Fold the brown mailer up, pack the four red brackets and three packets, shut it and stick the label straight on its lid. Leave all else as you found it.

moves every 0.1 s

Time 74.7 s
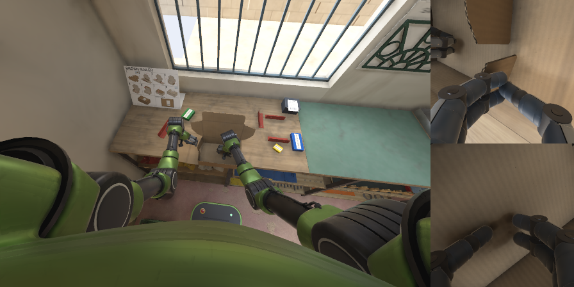C562 R510732354463591519419459541022t500481644i512519647m488519646e543650273 L465722366561579493421561508000t500505644i512497646m488497646e445651286

L538503481501476504500
L540500487500472502500
L540500496500469500500m500501500
L538501504500467498500
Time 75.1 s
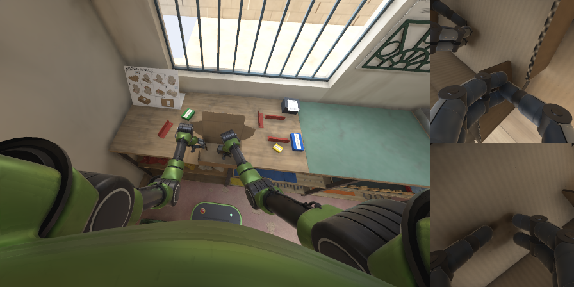C562 R510732354463591519419458541022t500481644i512519647m488519646e543650273 L476722362558581510421559485000t500505644i512497646m488497646e448654275

L534496509500470498500
L527490512500474497500
L517479510500484498500
L506469505500494499500
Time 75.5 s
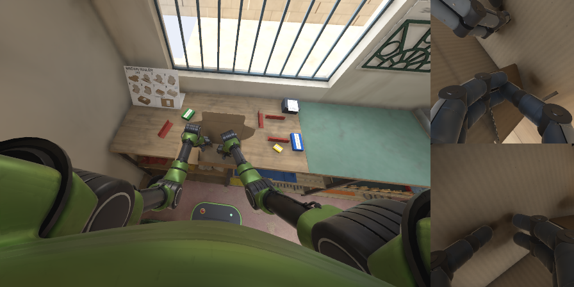C562 R510732354463591519419458541022t500481644i512519647m488519646e543650273 L486718366554579529431561461000t500505644i512497646m488497646e449654273

L501471500500501500500
L499482500
L500493500
hold
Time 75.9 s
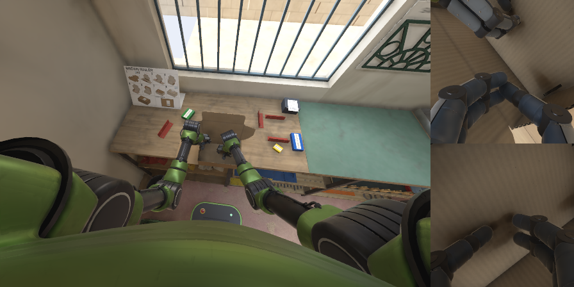C562 R510732354463591519419458541022t500481644i512519647m488519646e543650273 L485712366554579528430561463000t500505644i512497646m488497646e449654273

hold
hold
hold
hold
L501501502
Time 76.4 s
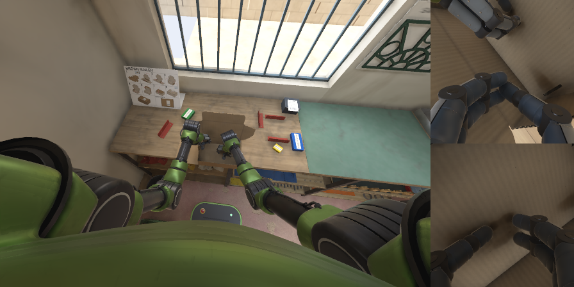C562 R510732354463591519419458541022t500481644i512519647m488519646e543650273 L485712366554579528430561463000t500505644i512497646m488497646e449654273

L501501503
hold
hold
hold
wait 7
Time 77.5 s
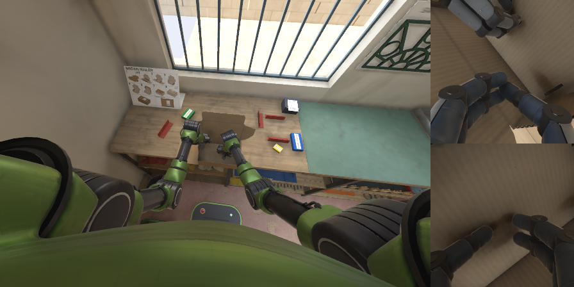C562 R510732354463591519419458541022t500481644i512519647m488519646e543650273 L486712366554579528430561463000t500505644i512497646m488497646e449654273

L490482493501490499500m500500499
L477467484502480497500t500509501i500491501m500490501
L459471477504473496500t500520502i500481501m500480501
L447488474504471497500t500531501i500468500m500468501
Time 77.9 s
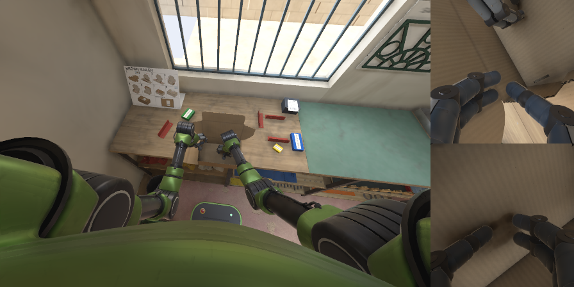C562 R510732354463591519419458541022t500481644i512519647m488519646e543650273 L479704362550577539439564452006t500513645i512490647m488489647e447656264

L439508473504472497500t500527500i500475500m500476500
L438519473504472497500t500518499i500479499m500480499
L439526473504473498500
L441529472504473498500
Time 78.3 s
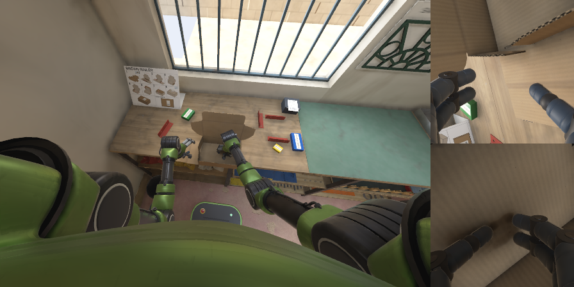C562 R510732354463591519419458541022t500481644i512519647m488519646e543650273 L455709352535573559463569438062t500540645i512461647m488461647e445656246

L442531471504473498500
L444533471504472498500
L452535475504474499500
L463537481504477499500
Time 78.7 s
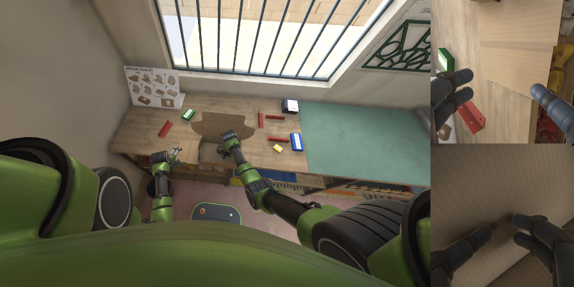C562 R510732354463591519419458541022t500481644i512519647m488519646e543650273 L438718344519569570483572433064t500541645i512460646m488460646e450654234

L478539491503485500500
L491539501
L499530513
L503517521
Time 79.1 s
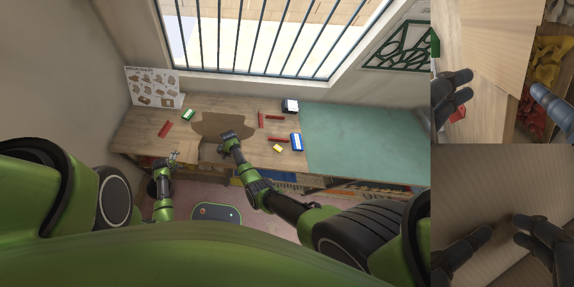C562 R510732355463591519419458541022t500481644i512519647m488519646e543650274 L432731342510567574492574434064t500541645i512460646m488460646e450654235

L503501522
L503490518
L503480512
L504473508500499500500
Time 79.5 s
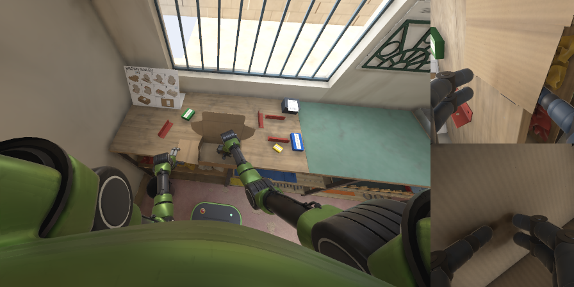C562 R510732354463591519419458541022t500481644i512519647m488519646e543650273 L433728349509567574492574433064t500541645i512460646m488460646e449655239

L505468505501499501500
L508466504502498501500
L512465504502498502500
L516464503503498502500
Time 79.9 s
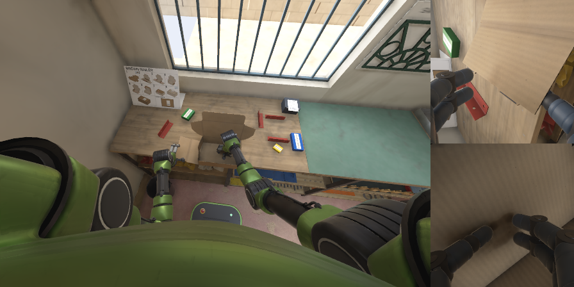C562 R510732354463591519419458541022t500481644i512519647m488519646e543650273 L435718349507566575492575434065t500542645i512460646m488460646e448655236

L520464503503498502500
L522465502503497502500
L525467502503497502500
L528470501503497502500t500497500
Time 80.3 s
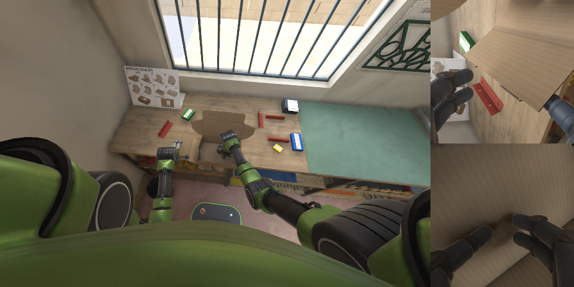C562 R510732354463591519419458541022t500481644i512519647m488519646e543650273 L442704350502563577492577437065t500542645i512460646m488460646e446654232

L530472502503498501500
L532474502
L534477504499500497500
L537481506495502494500t500498501
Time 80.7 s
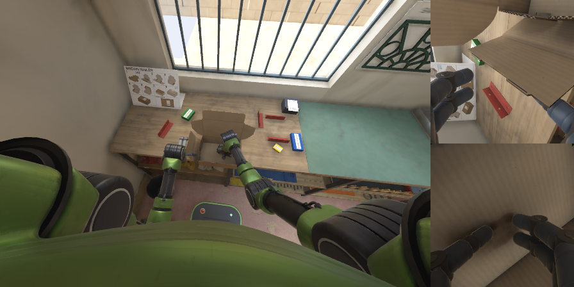C562 R510732355463591519419458541022t500481644i512519647m488519646e543650274 L452696350501562579493579438064t500541645i512460646m488460646e443654232

Rt500469504 L538486508492501490500
L539490509491499488500
L540494510491493485500
L540498511491488484500t500501500
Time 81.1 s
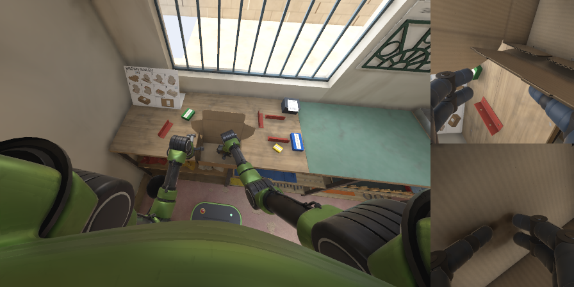C562 R510732354463591519419458541022t500481644i512519647m488519646e543650273 L466692352508569572507572431062t500539646i512460646m488460646e442656241

L534504511490483482500
L527510512489479480500
L520515512489477480500t500501499
L516518512490475480500
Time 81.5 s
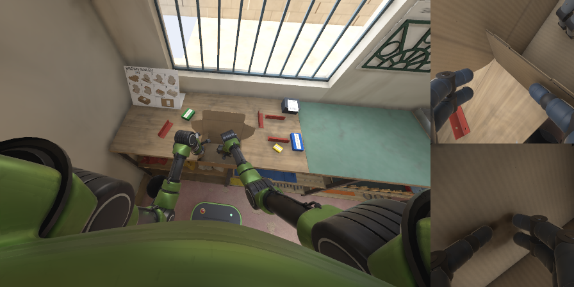C562 R510732354463591519419458541022t500481644i512519647m488519646e543650273 L475695356507575565540558429062t500539646i512460646m488460646e444656249

L513520511490474482500t500502499
L511521509491473483500t500503500
L508522507491472484500
L506523506491472484500t500503500
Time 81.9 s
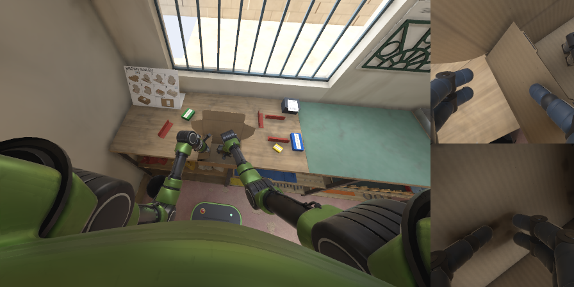C562 R510732354463591519419458541022t500481644i512519647m488519646e543650273 L478701358503580559568542439063t500540645i512460646m488460646e445657253

L505525505491472484500t500504500
L504527505491472484500
L502530503492473483500t500503501
L500532502493474483500
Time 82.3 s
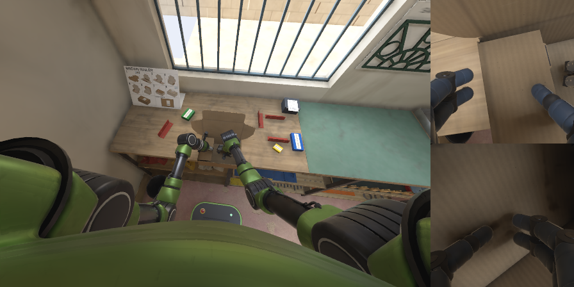C562 R510732354463591519419458541022t500481644i512519647m488519646e543650273 L479711359502587550592518466065t500542645i512460646m488460646e445657254

L498532499495477483500
L496529497497480484500
L497520498499486488500
L498511499
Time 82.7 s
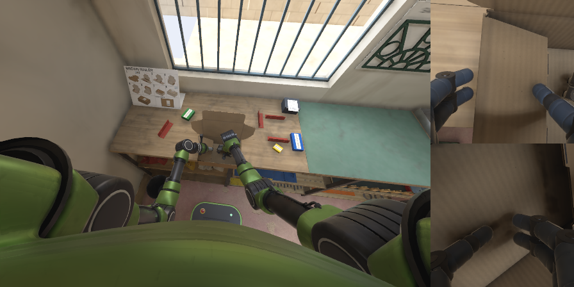C562 R510732354463591519419458541022t500481644i512519647m488519646e543650273 L478720358506588547599500487066t500543646i512460646m488460646e445657251

Lt500499500
hold
Lt500498500
hold
L501503501t500495500i500505500m500505500
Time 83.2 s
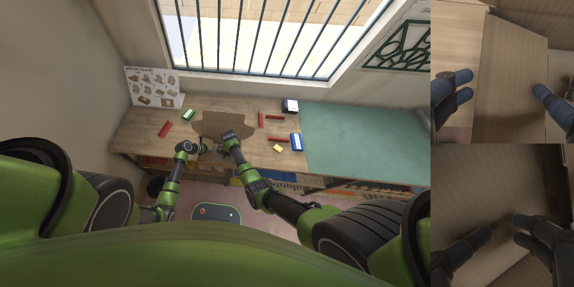C562 R510732354463591519419458541022t500481644i512519647m488519646e543650273 L478720358507588548599499488066t500543646i512460646m488460646e444657250

L500508501500500501500
L499512501501500501500i500505500m500505500
L499514501t500495500i500505500m500505500
L498515501501500501500t500500499i500505500m500505500
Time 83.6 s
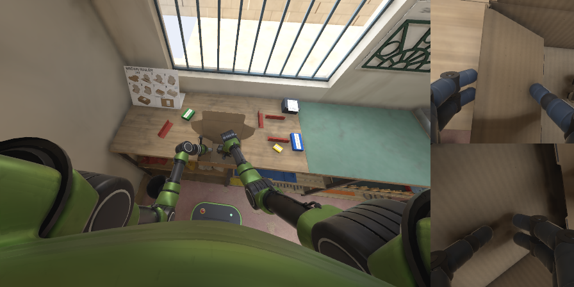C562 R510732354463591519419458541022t500481644i512519647m488519646e543650273 L478723358506587548599499488057t500539646i512465646m488465646e444657250

L498515501501500502500t500501500i500505500m500505500
L499514501501499502500i500505500m500505500
L499512501500499503500i500505500m500505500
L499511501500498503500i500505500m500505500
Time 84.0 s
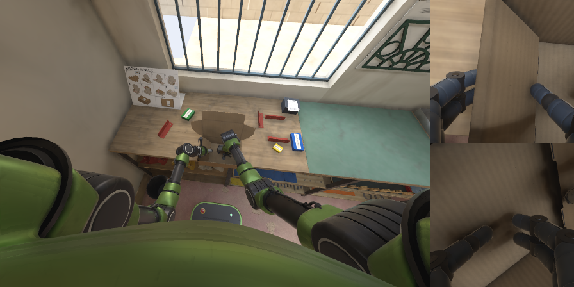C562 R510732354463591519419458541022t500481644i512519647m488519646e543650273 L477727358504587549599501489053t500541646i512471647m488471646e445657251

L499510501499498504500i500505500m500505500
L500510501499498504500i500501500m500500501
L500510501499498504500t500489498i500506498m500506498
L498509502t500478496i500513496m500514496
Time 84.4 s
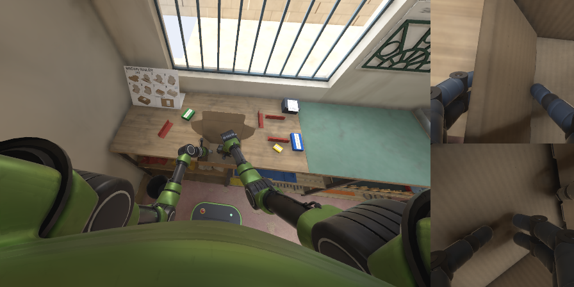C562 R510732354463591519419458541022t500481644i512519647m488519646e543650273 L477730358500587549599505491049t500539645i512474646m488473647e445657251

L495507502500499502500t500472492i500519493m500520493
L493505502t500479494i500518494m500518494
L493504501t500484495i500522493m500522493
L494504501499501499500t500486496
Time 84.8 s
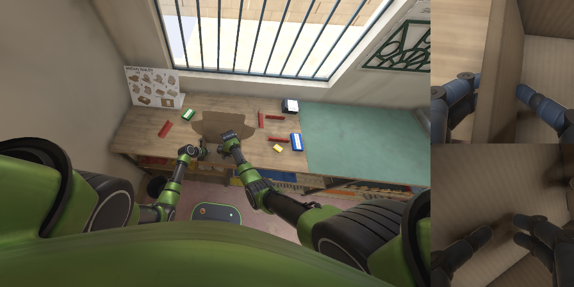C562 R510732354463591519419458541022t500481644i512519647m488519646e543650273 L474731359498587549599507492022t500523642i512484643m488484644e445657252

L495504501498503496500t500484496i500518495m500518495
L496504501498504493500t500482495i500516495m500515495
L497504501498505491500t500481494i500514495
L497505501498505491500
